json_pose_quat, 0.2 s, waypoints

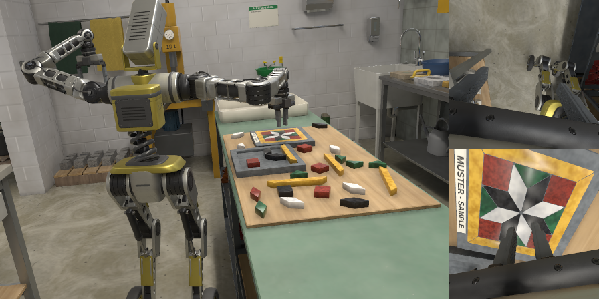R 159 -549 953, 0 0 -100, 62 -79 0, 25. L 281 339 1179, 0 0 -100, 0 -100 0, 110. Base. Camera -1452 -539 1368, 94 15 -31, 13 -99 -8
{"right": {"position": [0.159, -0.549, 0.953], "rotation": [0.000, 0.945, 0.328, 0.000], "gripper": 0.025}, "left": {"position": [0.281, 0.339, 1.179], "rotation": [0.001, 1.000, 0.000, 0.002], "gripper": 0.110}, "base": [0.000, 0.000, 0.000]}

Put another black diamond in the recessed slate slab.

{"right": {"position": [0.160, -0.549, 0.953], "rotation": [0.001, 0.945, 0.328, 0.001]}, "left": {"rotation": [0.000, 1.000, 0.000, 0.001]}, "base": [-0.003, 0.000, 0.109]}
